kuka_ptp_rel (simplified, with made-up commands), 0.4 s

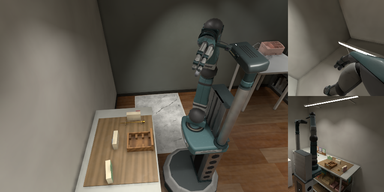R joints -57 -16 54 60 -9, 246 306 833, 46 55 -70, 28 66 70, 62, tips 16 10 125, 21 86 126, 4 90 125. Torso joints 579. Base. Camera 443 769 1129, -2 -76 -64, -100 7 -5

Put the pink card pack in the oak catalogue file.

PTP_REL {A1 10.40, A2 2.71, A3 6.42, A4 -0.04, A5 -10.78}
GRIP(64.4)
SET_thumb({thumb_x -1.1, thumb_y -7.0, thumb_z 0.3})
SET_index({index_x 0.0, index_y 1.7, index_z 0.1})
SET_middle({middle_x 0.0, middle_y -1.2, middle_z 0.0})
